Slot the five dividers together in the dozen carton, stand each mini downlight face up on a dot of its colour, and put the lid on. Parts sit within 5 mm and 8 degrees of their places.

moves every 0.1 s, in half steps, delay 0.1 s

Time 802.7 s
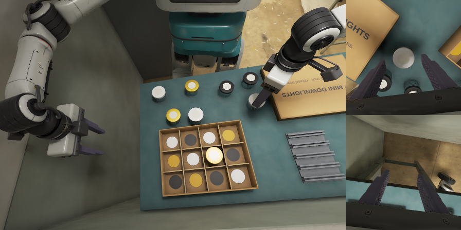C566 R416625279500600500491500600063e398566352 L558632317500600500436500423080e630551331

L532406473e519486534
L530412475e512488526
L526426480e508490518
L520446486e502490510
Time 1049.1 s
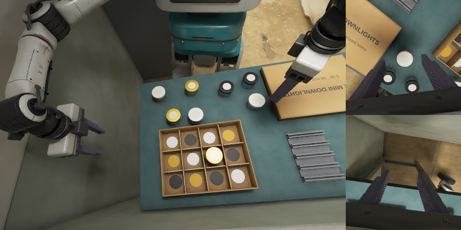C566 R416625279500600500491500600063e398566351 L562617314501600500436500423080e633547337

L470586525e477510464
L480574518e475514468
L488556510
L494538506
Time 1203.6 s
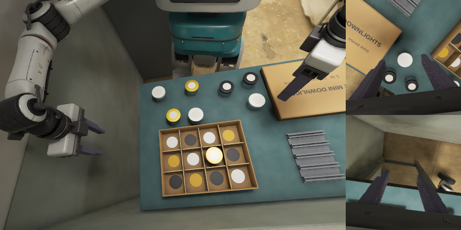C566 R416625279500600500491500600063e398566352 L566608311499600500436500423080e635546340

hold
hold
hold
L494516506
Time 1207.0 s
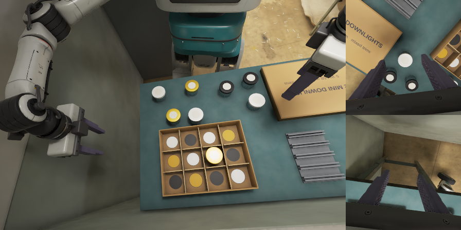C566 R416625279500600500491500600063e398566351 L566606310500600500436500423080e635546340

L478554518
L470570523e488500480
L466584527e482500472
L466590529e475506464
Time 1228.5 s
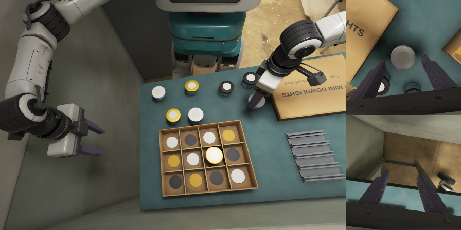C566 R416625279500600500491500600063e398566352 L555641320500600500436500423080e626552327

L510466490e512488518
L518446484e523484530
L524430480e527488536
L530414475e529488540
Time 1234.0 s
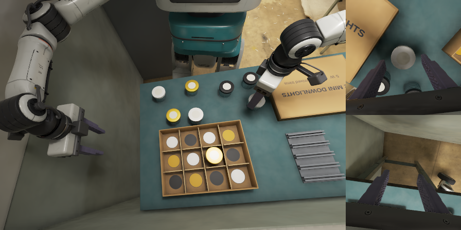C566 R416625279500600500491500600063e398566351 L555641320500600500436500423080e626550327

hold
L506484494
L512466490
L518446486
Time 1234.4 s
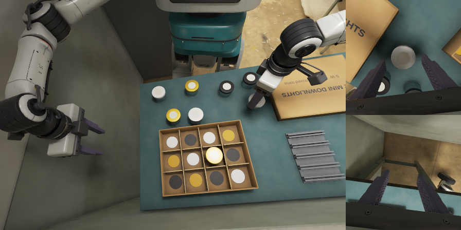C566 R416625279500600500491500600063e398566352 L555640319500600500436500423080e627551328

L522430482
L528416476
L532406473
L530412475e514484528
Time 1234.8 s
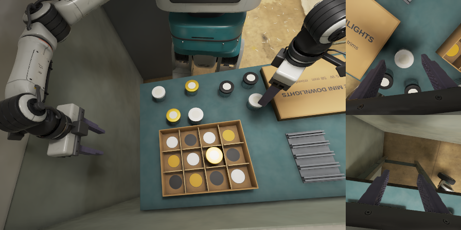C566 R416625279500600500491500600063e398566352 L560625315500600500436500423080e632549335

L526426480e508482520
L520444486
L512464490
L506482494
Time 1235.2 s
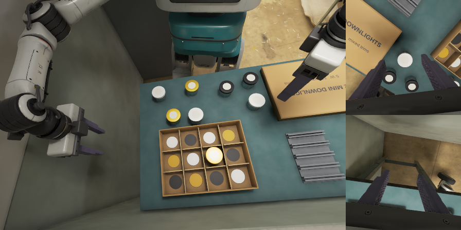C566 R416625279500600500491500600063e398566352 L566608311500600500436500423080e635547340

hold
hold
hold
L494516506
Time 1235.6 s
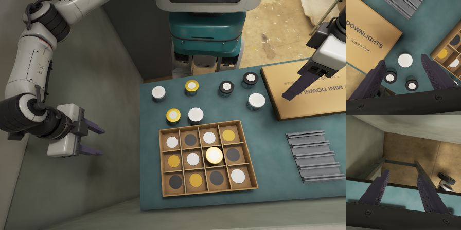C566 R416625279500600500491500600063e398566352 L566606310500600500436500423080e635546340

L486534512
L478554518
L470570523
L464584529e484504472
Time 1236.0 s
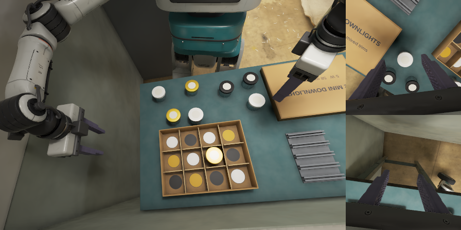C566 R416625279500600500491500600063e398566352 L563615313501600500436500423080e634547338

L464592529e475506464
L472586524e473510464
L480574518
L488556510500500502500
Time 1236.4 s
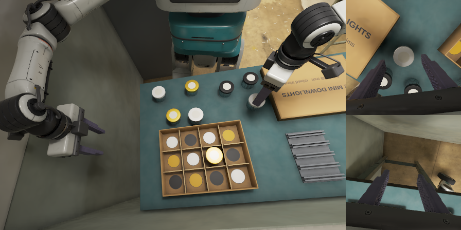C566 R416625279500600500491500600063e398566352 L556634319501600500436501423080e629549331

L494538504
L496520500
hold
hold
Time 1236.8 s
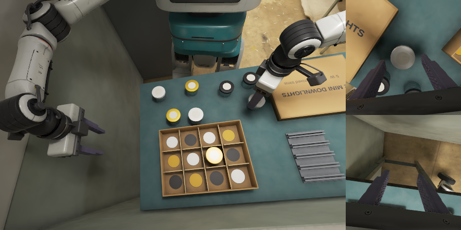C566 R416625279500600500491500600063e398566351 L555641320500600500436500423080e626551327

hold
L506484496
L512466492
L518446486
L524430482
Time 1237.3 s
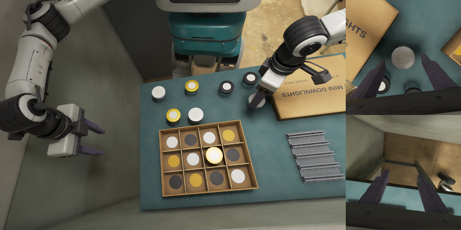C566 R416625279500600500491500600063e398566352 L556637319500600500436500423080e628551329

L530414475e527484540
L532406473e521482536
L528412476e514486526
L526426480e508488518
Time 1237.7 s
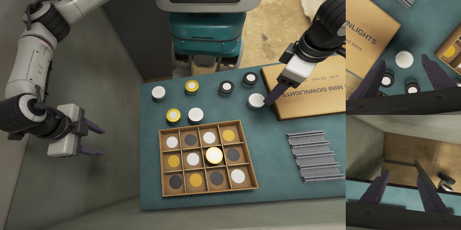C566 R416625279500600500491500600063e398566352 L562619314499600500436499423080e634548337

L520446484
L512464490
L506482496
L502494498
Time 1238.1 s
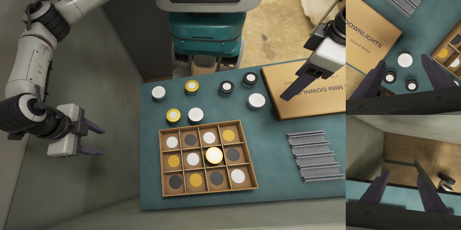C566 R416625279500600500491500600063e398566352 L566607310500600500436500423080e635546340

hold
hold
L494516504
L486534510
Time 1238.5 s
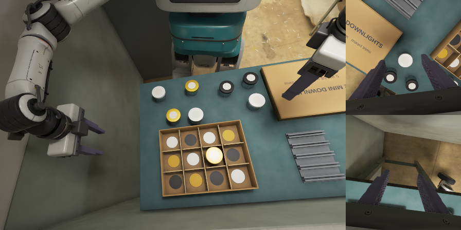C566 R416625279500600500491500600063e398566352 L566606310500600500436500423080e635546340

L478554518
L470570525
L466584529e482504472
L465590531e475504464
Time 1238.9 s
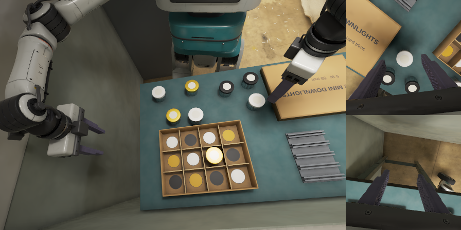C566 R416625279500600500491500600063e398566352 L561619315500600500436500423080e633548337

L470586525e475510464
L478574518e477514468
L488556510
L494538506
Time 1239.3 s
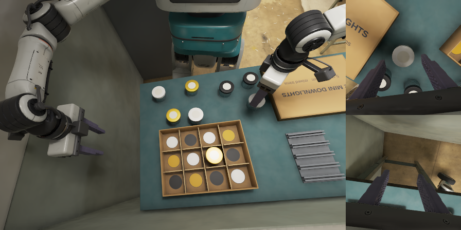C566 R416625279500600500491500600063e398566351 L555637320501600500436501423080e627549329

L498520502
hold
hold
hold
hold
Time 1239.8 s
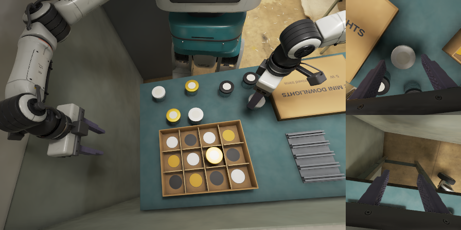C566 R416625279500600500491500600063e398566352 L555641320500600500436500423080e626551327

L504484494
L510468490
L518448486
L524430482
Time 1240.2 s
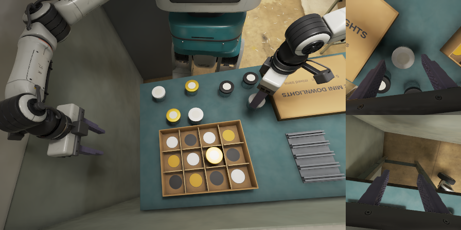C566 R416625279500600500491500600063e398566352 L556636319500600500436500423080e628550329

L530414475e527484540
L532406473e521482536
L530412475e514486528
L526424480
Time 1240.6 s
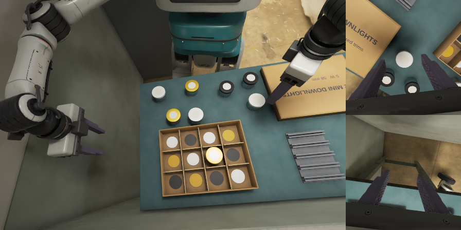C566 R416625279500600500491500600063e398566352 L563617313499600500436499423080e634548337

L520444484
L512464490
L506484496
L502494498
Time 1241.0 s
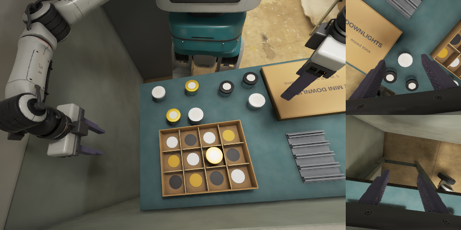C566 R416625279500600500491500600063e398566352 L566606310500600500436500423080e635546340

hold
hold
L494516504
L486534510
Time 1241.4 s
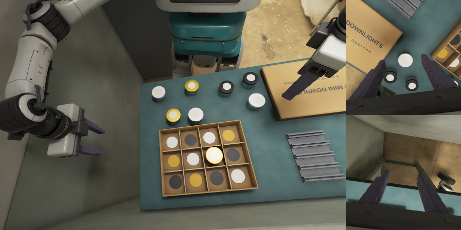C566 R416625279500600500491500600063e398566352 L566606310500600500436500423080e635546340

L478554518
L470570525
L466586529e482502472
L464592529
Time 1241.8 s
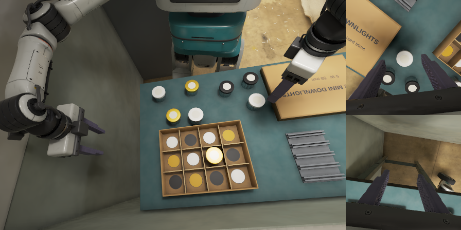C566 R416625279500600500491500600063e398566352 L561619315500600500436500423080e633547337

L470586525
L480574518
L488556510
L494538506
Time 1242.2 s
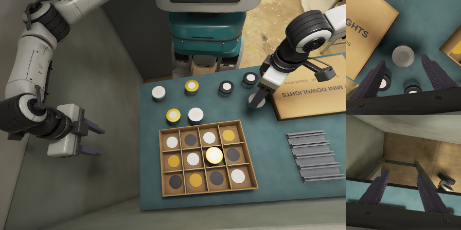C566 R416625279500600500491500600063e398566351 L555637319501600500436500423080e627549329

L498520502
L500506500
hold
hold
L504484494
